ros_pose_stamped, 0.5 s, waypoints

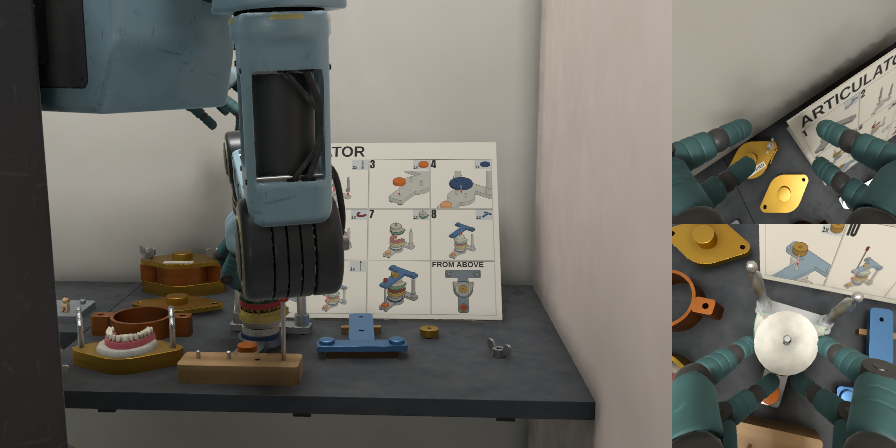R 349 97 97, 35 37 -86, 75 -66 2, 48, tips 19 -30 131, 19 34 132, -19 14 128, -19 -12 127. L 512 320 300, 60 12 -79, 5 -99 -11, 49, tips 18 33 116, 19 -33 116, -19 -32 116, -19 32 116. Base. Camera -428 -743 398, 73 65 -19, 66 -75 -1
right_pose: {position: {x: 0.3495, y: 0.0973, z: 0.0973}, orientation: {x: -0.878, y: -0.399, z: -0.244, w: 0.100}}
right_gripper: {position: 0.0478}
right_thumb: {thumb_x: 0.0190, thumb_y: -0.0300, thumb_z: 0.1312}
right_index: {index_x: 0.0186, index_y: 0.0340, index_z: 0.1316}
right_middle: {middle_x: -0.0186, middle_y: 0.0140, middle_z: 0.1278}
right_ring: {ring_x: -0.0186, ring_y: -0.0120, ring_z: 0.1271}
left_pose: {position: {x: 0.5117, y: 0.3197, z: 0.2997}, orientation: {x: -0.946, y: -0.008, z: -0.319, w: 0.060}}
left_gripper: {position: 0.0492}
left_thumb: {thumb_x: 0.0185, thumb_y: 0.0326, thumb_z: 0.1160}
left_index: {index_x: 0.0186, index_y: -0.0327, index_z: 0.1161}
left_middle: {middle_x: -0.0186, middle_y: -0.0323, middle_z: 0.1161}
left_ring: {ring_x: -0.0186, ring_y: 0.0325, ring_z: 0.1160}
base: {forward: 0.0000, left: 0.0000, turn_left: 0.000}

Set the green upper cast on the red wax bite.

right_pose: {position: {x: 0.3494, y: 0.0976, z: 0.0978}, orientation: {x: -0.878, y: -0.399, z: -0.244, w: 0.099}}
right_gripper: {position: 0.0537}
right_thumb: {thumb_x: 0.0190, thumb_y: -0.0343, thumb_z: 0.1314}
right_index: {index_x: 0.0186, index_y: 0.0376, index_z: 0.1315}
right_middle: {middle_x: -0.0186, middle_y: 0.0224, middle_z: 0.1292}
right_ring: {ring_x: -0.0186, ring_y: -0.0219, ring_z: 0.1286}
left_pose: {position: {x: 0.5119, y: 0.3200, z: 0.2996}, orientation: {x: -0.946, y: -0.008, z: -0.319, w: 0.060}}
left_gripper: {position: 0.0493}
left_thumb: {thumb_x: 0.0185, thumb_y: 0.0320, thumb_z: 0.1163}
left_index: {index_x: 0.0186, index_y: -0.0330, index_z: 0.1162}
left_middle: {middle_x: -0.0186, middle_y: -0.0319, middle_z: 0.1164}
left_ring: {ring_x: -0.0186, ring_y: 0.0325, ring_z: 0.1166}
base: {forward: -0.0002, left: 0.0000, turn_left: 0.000}
